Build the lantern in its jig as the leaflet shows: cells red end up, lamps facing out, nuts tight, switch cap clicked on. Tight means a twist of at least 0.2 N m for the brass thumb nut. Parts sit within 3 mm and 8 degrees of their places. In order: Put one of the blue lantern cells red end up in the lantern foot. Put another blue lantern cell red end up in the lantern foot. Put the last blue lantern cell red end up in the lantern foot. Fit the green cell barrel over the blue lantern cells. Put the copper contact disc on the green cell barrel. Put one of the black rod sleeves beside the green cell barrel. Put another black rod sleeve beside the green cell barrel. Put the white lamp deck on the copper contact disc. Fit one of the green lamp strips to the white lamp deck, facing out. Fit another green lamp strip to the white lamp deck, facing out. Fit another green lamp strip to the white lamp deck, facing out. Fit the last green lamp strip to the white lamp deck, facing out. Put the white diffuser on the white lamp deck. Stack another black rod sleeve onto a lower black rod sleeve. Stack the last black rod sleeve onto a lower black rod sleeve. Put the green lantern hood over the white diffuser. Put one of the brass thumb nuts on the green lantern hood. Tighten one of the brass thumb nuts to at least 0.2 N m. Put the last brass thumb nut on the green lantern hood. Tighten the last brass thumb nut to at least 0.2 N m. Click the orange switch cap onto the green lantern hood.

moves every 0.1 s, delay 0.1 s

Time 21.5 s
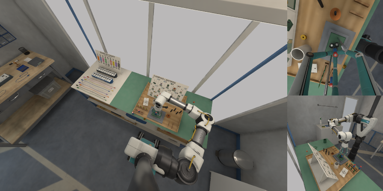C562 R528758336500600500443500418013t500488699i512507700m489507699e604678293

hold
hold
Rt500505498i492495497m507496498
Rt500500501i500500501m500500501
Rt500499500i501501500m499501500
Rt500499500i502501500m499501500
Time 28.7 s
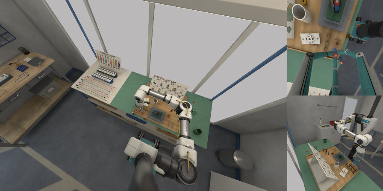C562 R488742344500600501435500424013t500490698i512507699m488507699e572669313

R538444495499509499500
R540445495499508499500
R542447495500508500500
R546450494500508500500
R549454494500509500500
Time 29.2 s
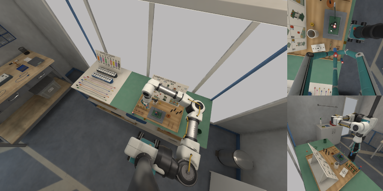C562 R505719343500600501426500433013t500490698i512507699m488507699e587658308

R553464493499508499500
R557477493499508499500
R554499494499508499500
R546524495499509499500e538499471
R532546496499509499500i486493495m514492495
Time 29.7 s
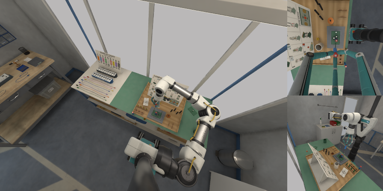C562 R527713340500600500419500442013t500490698i512507699m488507699e603654297

R519558497500508499500
R509562498500507500500
R503559498500505500500
R500553499
R498548499
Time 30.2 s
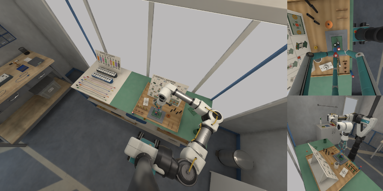C562 R533737340500600499413500450013t500490698i511507699m488507699e607664293

R498542499
R498534499
R499525500
R499518499
R499511500
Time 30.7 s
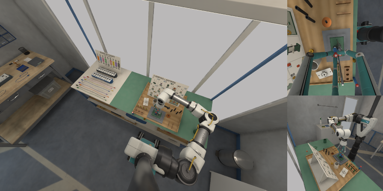C562 R533751340500600499413500450013t500490698i511507699m488507699e607671292

R498506499t500508498m514492494
hold
hold
hold
hold
hold
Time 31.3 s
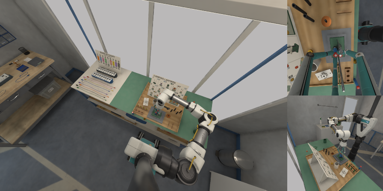C562 R533753340500600500413500450013t500489699i511507699m488507699e607672292

R500500500
R500501500
R500502500
R499503499
R499503499
R499503499
R499503500
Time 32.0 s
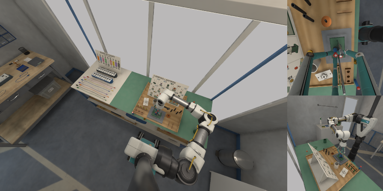C562 R533754340500600500413500450013t500489699i511507699m488507699e607673292

R499504500i487493495m514494495
R498504500
R499505500
R499505500
R499505500
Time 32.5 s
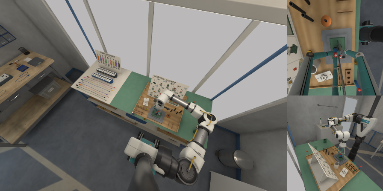C562 R533756340500600500413500450013t500489699i512507699m488507699e607674292

hold
hold
R499500499
hold
hold
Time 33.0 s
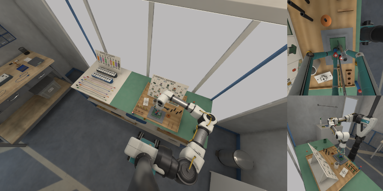C562 R533758340500600500413500450013t500489699i512507699m488507699e607674292

Rt500504499i493497498m507496498
Rt500499500i500500501m500500501
Ri501500500m499501500
Rt500498500i501501500m499501500
Rt500498500i502501499m499501499
Rt500498500m499501500
hold
Ri499500500
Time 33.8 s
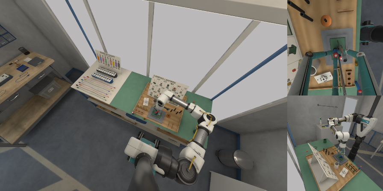C562 R533758340500600500413500450019t500486699i515508699m486509699e607674292

R498495500
R498487500
R498476500t500498500
R499464499i501500501m500499500
R499455499t500495500i504502501m497501500
